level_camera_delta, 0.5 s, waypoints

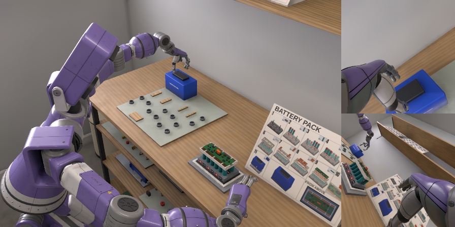R 222 954 861, 52 67 52, 15 -68 72, 96, tips 15 -12 123, 21 106 124, 4 106 125, -13 107 122. L 20 953 1788, 0 100 0, -81 0 -59, 64, tips 15 -7 124, 23 -86 125, 6 -86 125, -10 -40 66. Base. Camera 1105, -2 57 82, 100 3 0

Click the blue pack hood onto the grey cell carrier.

R500500500t500500500i500500500m500500500r500500500 L501529497500500500483t500492500i500509500m500509500r500500500 B500500500
